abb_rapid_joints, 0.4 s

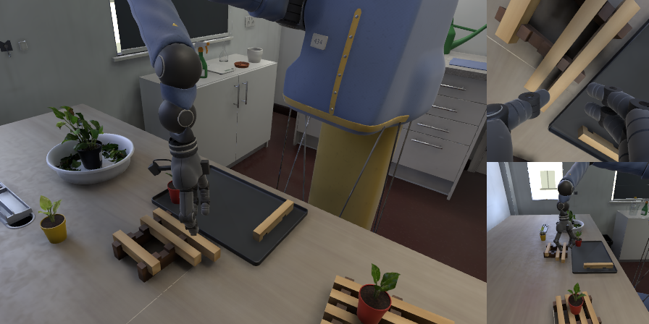R joints 105 14 -119 102 -56 13 -48, 711 68 102, -6 12 -99, -71 -71 -5, 51, tips 0 -38 176, 15 36 178, -15 36 178. Torso joints 668. Camera 1048 593 626, -58 -63 -51, -75 66 4
MoveAbsJ [104.9,14.4,-119.2,101.6,-55.6,12.6,-48.2], vmax, fine, tool0;
g_MoveTo 51.3;
Set_thumb [0.0,-37.5,176.2];
Set_index [15.2,36.3,178.3];
Set_middle [-15.2,36.2,177.8];
Set_torso [667.9];

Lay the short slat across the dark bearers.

MoveAbsJ [108.4,8.0,-120.7,113.3,-55.0,7.3,-61.1], vmax, fine, tool0;
g_MoveTo 51.9;
Set_thumb [0.0,-38.1,176.1];
Set_index [15.2,36.1,178.1];
Set_middle [-15.2,36.8,177.7];
Set_torso [669.4];
